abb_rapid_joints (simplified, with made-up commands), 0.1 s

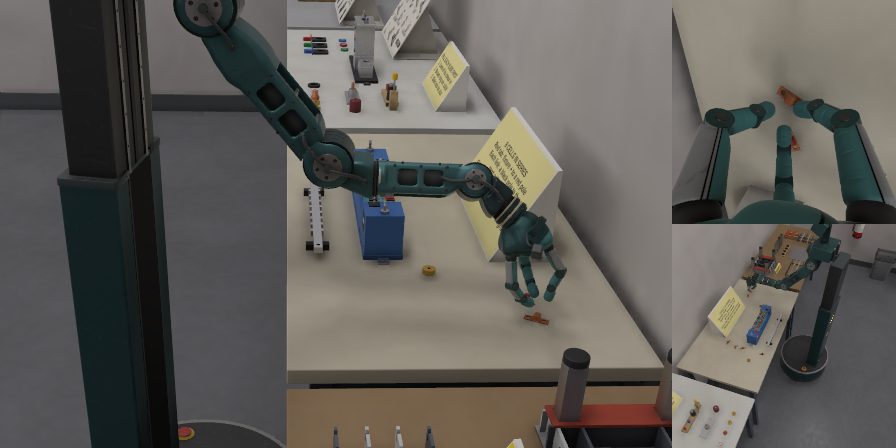R joints -5 31 59 -31 -38 -142, 684 -3 49, 31 -9 -95, -90 29 -32, 25, tips 0 -20 152, 18 10 153, -18 10 152. Torso joints 716. Base. Camera 495 -1419 856, -12 89 -44, 99 15 3
MoveAbsJ [-4.6,31.5,59.2,-30.8,-38.1,-142.4], v10, fine, tool0;
g_MoveTo 24.8;
Set_thumb [0.0,-20.4,152.2];
Set_index [18.2,10.5,152.7];
Set_middle [-17.9,10.3,152.3];
Set_torso [715.6];
Set_base [0.0,0.0,0.0];

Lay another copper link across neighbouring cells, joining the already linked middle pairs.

MoveAbsJ [-3.1,33.1,54.2,-32.1,-32.9,-142.3], v200, fine, tool0;
g_MoveTo 24.9;
Set_thumb [0.0,-20.3,152.2];
Set_index [17.8,10.2,152.6];
Set_middle [-18.1,10.3,152.2];
